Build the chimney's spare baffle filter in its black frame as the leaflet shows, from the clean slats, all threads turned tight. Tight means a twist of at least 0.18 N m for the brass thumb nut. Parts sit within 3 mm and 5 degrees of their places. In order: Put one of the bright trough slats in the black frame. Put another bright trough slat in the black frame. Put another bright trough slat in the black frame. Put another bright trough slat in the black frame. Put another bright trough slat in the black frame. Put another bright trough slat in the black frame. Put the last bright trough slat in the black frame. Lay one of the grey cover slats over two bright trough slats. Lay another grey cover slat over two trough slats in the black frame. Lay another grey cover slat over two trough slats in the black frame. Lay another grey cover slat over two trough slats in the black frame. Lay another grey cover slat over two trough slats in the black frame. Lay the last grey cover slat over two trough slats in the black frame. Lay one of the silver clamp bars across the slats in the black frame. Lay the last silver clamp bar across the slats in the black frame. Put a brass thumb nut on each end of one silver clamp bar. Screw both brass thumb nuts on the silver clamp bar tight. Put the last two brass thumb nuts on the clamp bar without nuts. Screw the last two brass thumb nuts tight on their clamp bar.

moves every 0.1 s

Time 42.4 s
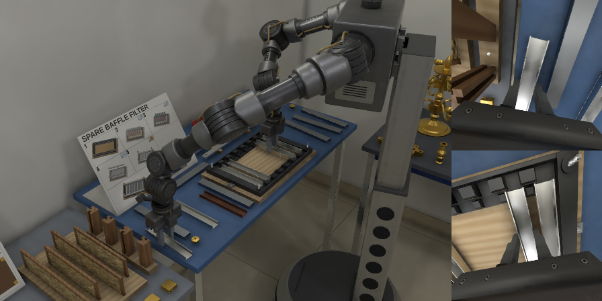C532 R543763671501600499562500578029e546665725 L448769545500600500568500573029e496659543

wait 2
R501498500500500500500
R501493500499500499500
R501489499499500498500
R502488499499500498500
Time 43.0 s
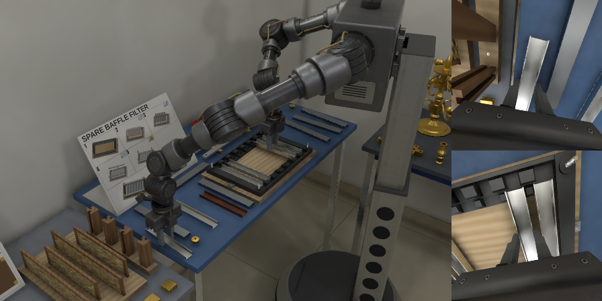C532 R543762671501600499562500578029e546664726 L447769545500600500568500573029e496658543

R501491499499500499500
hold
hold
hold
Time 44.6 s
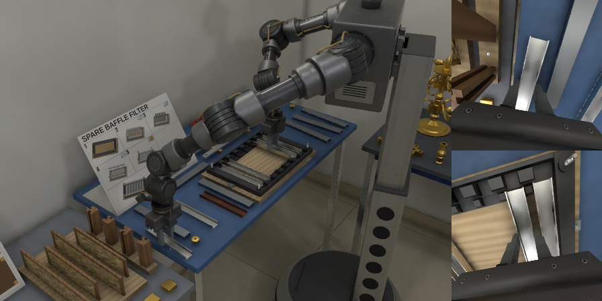C532 R543762671501600500563500578029e546665725 L447769545500600500568500573029e496658543

R497503502500500501500
R498503502502500503500
R500503500502500503500
R500502500502500502500
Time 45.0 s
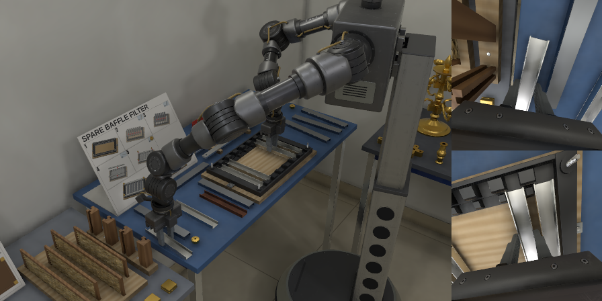C532 R543763671499600500562500578029e546665725 L448769545500600500568500573029e496658543

R500502500
hold
hold
R500502500501500501510
R500502500501500501507
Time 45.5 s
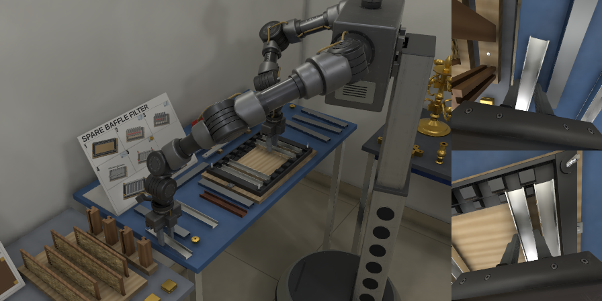C532 R543763671499600501562500578029e546665724 L448769545500600500568500573029e496659543

hold
hold
R500494501e497493500 L500493500
R501483501e495486503 L500482500
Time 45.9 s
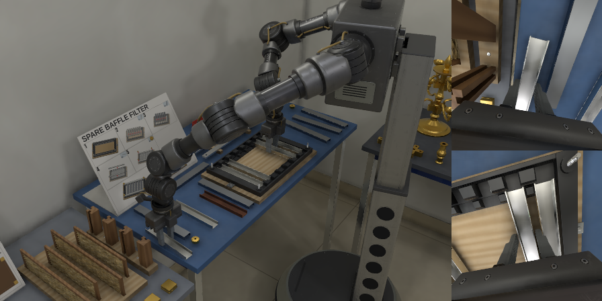C532 R543763671498600502562500578036e546665724 L448769545500600500568500573029e496658542

R500470504e493477506 L502467502
R500462509500500500503 L505454507
R498465523 L513453517
R497476540 L524462531500499499500
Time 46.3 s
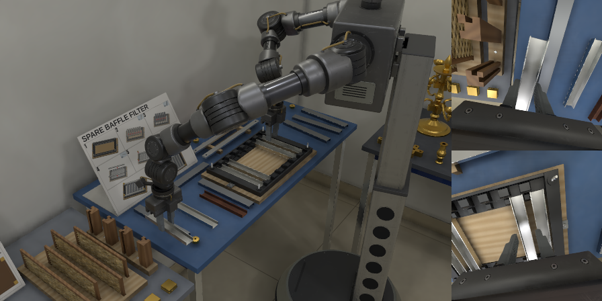C532 R542750675498600502562500578039e544655729 L449753548499600500568500573029e496645533

R495489557 L534477545
R494497567499499499500 L539489555
R494500572 L543497560500499499500e494497511
R494501572 L544500560500498499500e491503519
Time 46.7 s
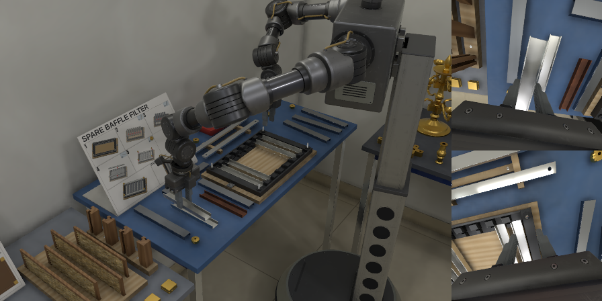C532 R540747700499600501562500579039e555649751 L464747568500600500567500574029e496640532

R493500572500499500500 L545500559e489504525
R493500572500498500500e537485541 L545500559500499499500e489508529
R493499572 L545500559500499499500e487509538
R494500572500498499500 L544500559499498498500
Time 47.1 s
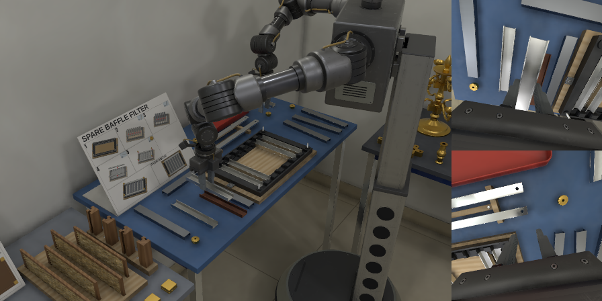C532 R538747728499600501560500580039e570644767 L482747591501600499565500576029e492642543

R494500573 L545500560
R493500573 L544500560
R493500572500499500500 L544500559500499499500
R493500572e514494509 L544500559500498499500e497511564
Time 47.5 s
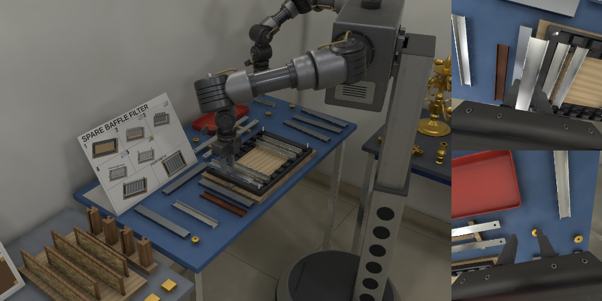C532 R535748757500600500559500581039e581641775 L500747614502600498564500577029e488647564

R494501570500499500500e506496504 L544500558
R494504568500499500500 L543502557
R495514558500499500500 L539509552
R496527541 L531519541500499500500
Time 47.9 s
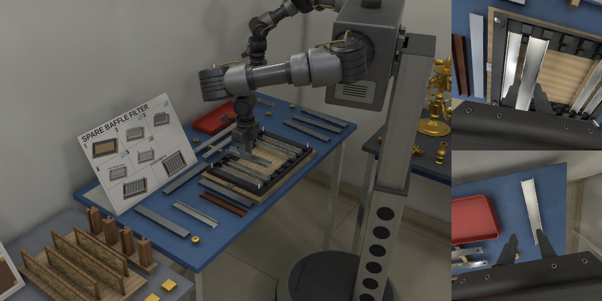C532 R533750784500600499558500582039e581642775 L517749637503600498563500578029e491652590

R498533523 L520526526
R499531509 L509527511
R499521500 L502520502
L500510498500500500500
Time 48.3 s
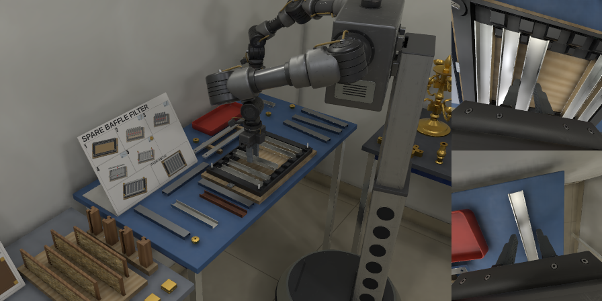C532 R533761790500600499557500582039e577652770 L522758644503600498562500578029e495661598

hold
hold
hold
R500507500 L499505500
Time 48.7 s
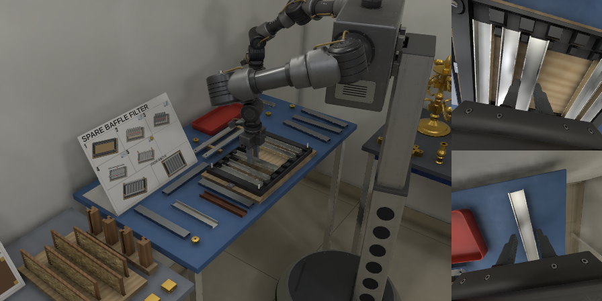C532 R533762790500600500557500582039e577652770 L522759644503600498562500578029e495661598

R501513499 L499509500
R501517498 L500511500
R500515499 L500508501
R500511499 L499505501
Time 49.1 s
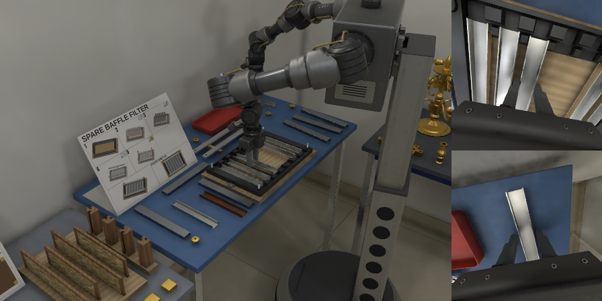C532 R533768789500600500558500582039e575657768 L522763644503600498562500578029e496663598

R501507500 L498502502
L498502501501500501500
L500503500502500503500
hold
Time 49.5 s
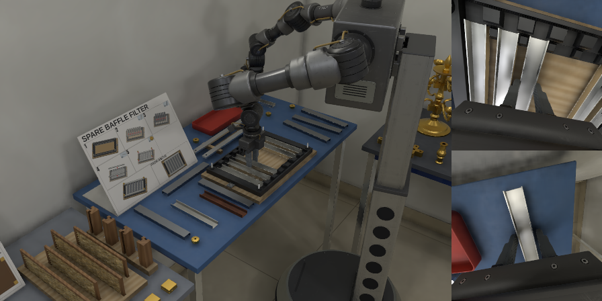C532 R533769789500600500558500582039e575659767 L521764644501600499562500578029e496664598

L500501500501500501500
hold
R500500500500500500461
hold
